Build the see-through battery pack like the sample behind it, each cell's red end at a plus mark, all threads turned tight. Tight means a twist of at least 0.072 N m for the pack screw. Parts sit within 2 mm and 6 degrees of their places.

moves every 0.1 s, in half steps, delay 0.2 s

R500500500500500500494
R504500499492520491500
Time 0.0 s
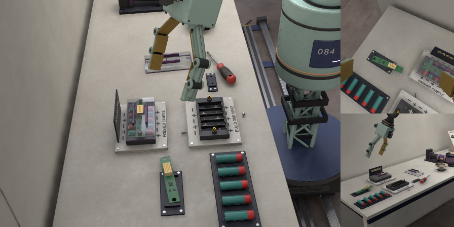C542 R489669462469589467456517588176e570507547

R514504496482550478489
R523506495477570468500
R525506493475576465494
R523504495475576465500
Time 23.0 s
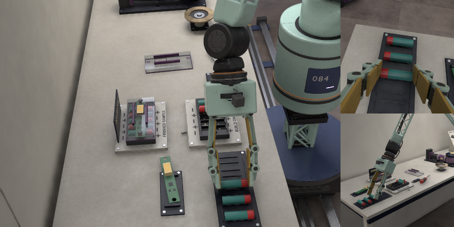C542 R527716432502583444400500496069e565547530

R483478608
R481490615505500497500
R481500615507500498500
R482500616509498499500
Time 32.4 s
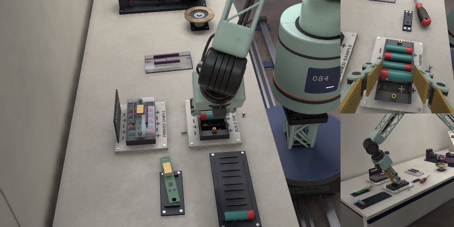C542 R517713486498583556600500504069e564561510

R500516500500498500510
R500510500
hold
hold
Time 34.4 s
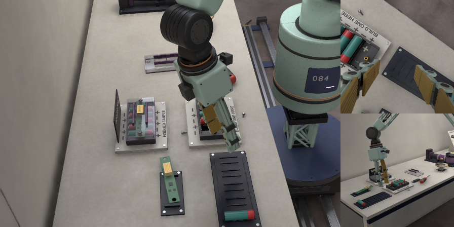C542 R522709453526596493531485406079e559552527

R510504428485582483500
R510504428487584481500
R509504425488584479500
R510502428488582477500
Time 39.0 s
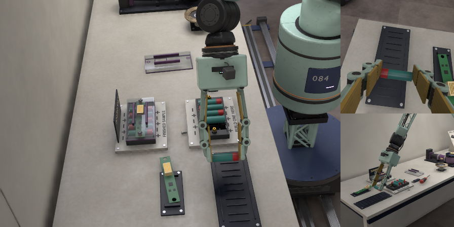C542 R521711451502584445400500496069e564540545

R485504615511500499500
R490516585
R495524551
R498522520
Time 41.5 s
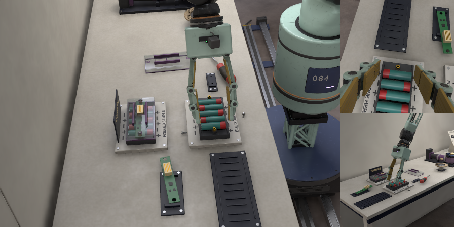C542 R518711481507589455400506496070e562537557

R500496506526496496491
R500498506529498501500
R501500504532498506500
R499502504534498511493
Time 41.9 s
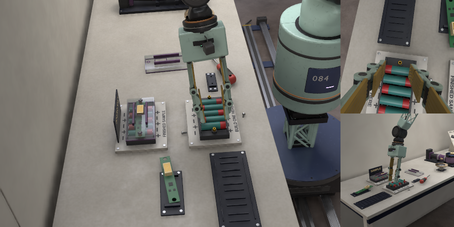C542 R518711482512595472401511495053e563537553

R499502504535498515500
R499504504531498516500
R499514502521500513500
R499524504510500507500
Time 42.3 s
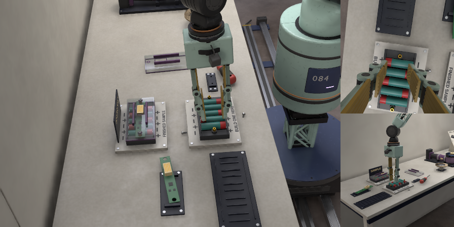C542 R517711483504600495400503495046e568539544

R499530502
R501530503501500503500
R502532501
R503532499500500500497
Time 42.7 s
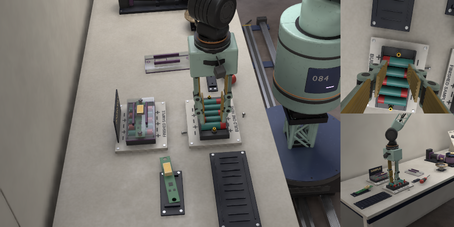C542 R517715483500600500400500496046e568541541

R500528500501500498508
hold
R502518501
hold
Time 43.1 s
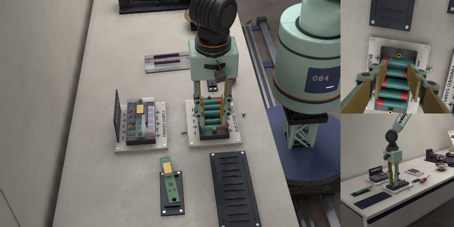C542 R517718483500600500400500495046e566542539

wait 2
R502504501
R501490503
R503480511500500500490
R500474525
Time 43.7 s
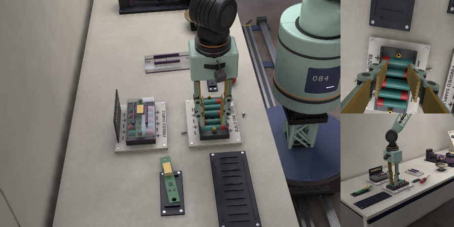C542 R517717483500600500400500495044e567542539

R498484541
R496494532500500500509
hold
R502500501
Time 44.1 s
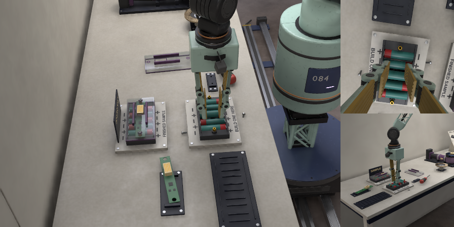C542 R517714490500600500400500495035e569538545

hold
R500500500500500500500
R500508500
R500516500
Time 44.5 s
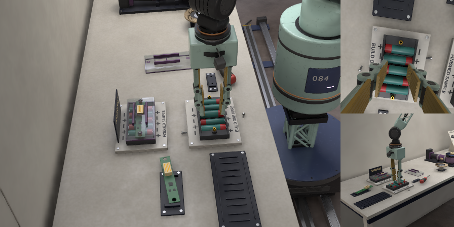C542 R517713490500600500400500495045e569538545

R500510500
R499492502
R499486502
R499490504
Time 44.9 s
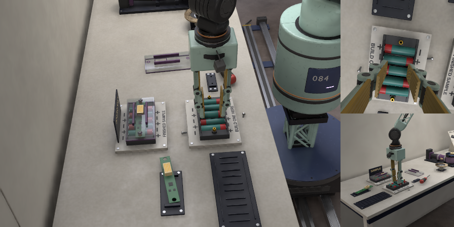C542 R517715490500600500400500495045e568539545

R501502504
R501508504
R499516502
R500522500
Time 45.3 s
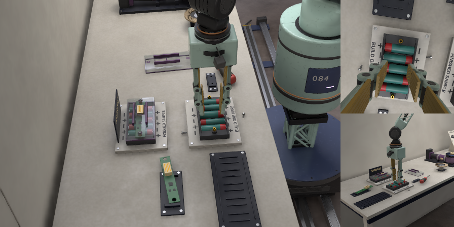C542 R517714491500600500400500495045e569538546

R500526500
R500526500
R500524500
R501518498
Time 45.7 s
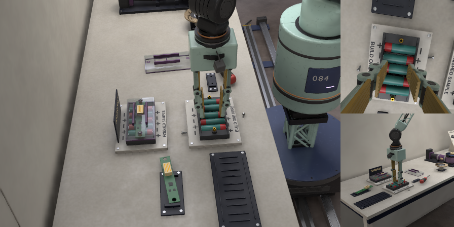C542 R517717491500600500400500495045e567540544

R501518498500502500497
R501518498500502500496
R501518498500500500508
R501518498498500499490
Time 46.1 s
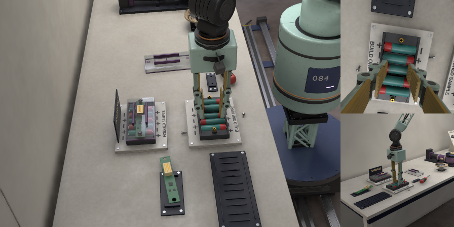C542 R517718491500600500400500496046e567540543

R501518498498500499490
R501518498498500499490
hold
R501518498498500499503
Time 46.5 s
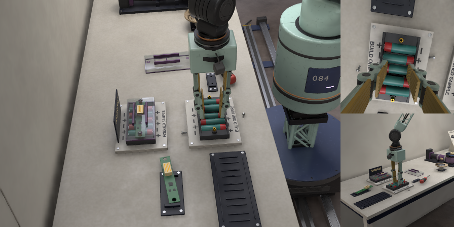C542 R517718491500600501400500496045e566540543

hold
hold
hold
R503502499
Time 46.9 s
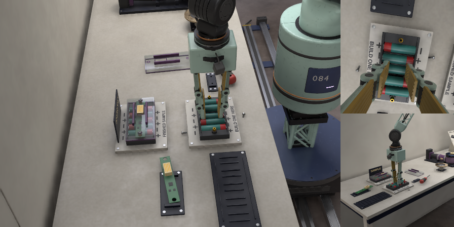C542 R517718491500600500400500496040e566540543

R502488501498500499497
R500478506
R498474512
R498484520
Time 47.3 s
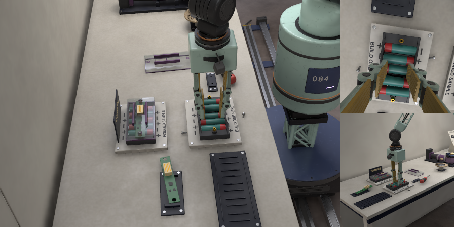C542 R517716491500600500400500496044e568539545

R500494527
R499504525
R500510515
R498518506
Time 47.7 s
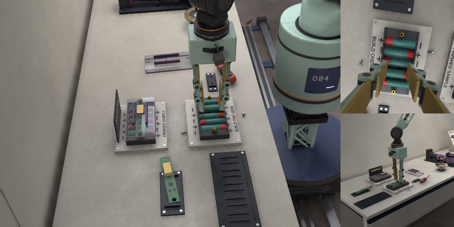C542 R517714496500600499400500496044e569537549

R501522503
R502526501502500501500
R500530500
R500524500
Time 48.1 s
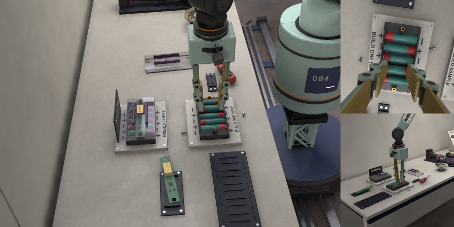C542 R517716497500600499400500496044e567538547

hold
hold
R500502500
R501490503
